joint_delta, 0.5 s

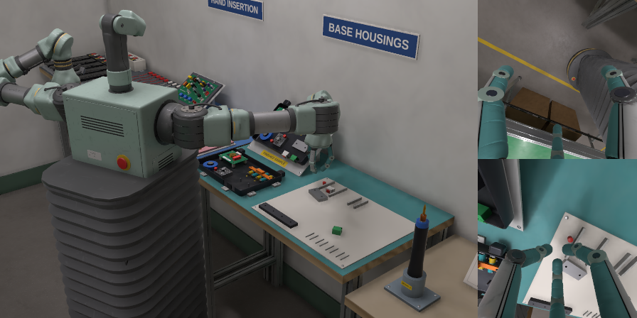R joints 89 53 -101 80 -117 93 -59, 543 -389 847, 0 0 -100, -51 -86 0, 19, tips 0 -18 147, 15 9 147, -15 9 146. L joints 113 97 -79 138 -127 151 -72, 219 421 1041, 0 0 -100, 56 -83 0, 142, tips 0 82 147, 71 -41 147, -71 -41 147. Torso joints 330. Base. Camera -1076 -988 1711, 78 44 -44, 48 -88 -2

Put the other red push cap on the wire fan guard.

R466496498442515457410501t500500500i500500500m500500500 L500500500500500500500500 B500500500
